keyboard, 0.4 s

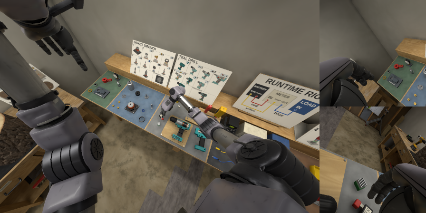R 59 808 398, -3 100 3, -79 -1 -61, 44, tips 15 17 124, 23 76 125, 5 76 125, -11 40 66, -27 38 59. L -273 227 309, 0 100 0, 67 0 -74, 96, tips 15 12 123, 26 -105 124, 5 -106 125, -16 -106 122, -40 -102 103. Base. Head -42 61. Camera 1725, 0 87 49, 100 0 0

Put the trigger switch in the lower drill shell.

R> a32 f8 w18 k2 e5 l2
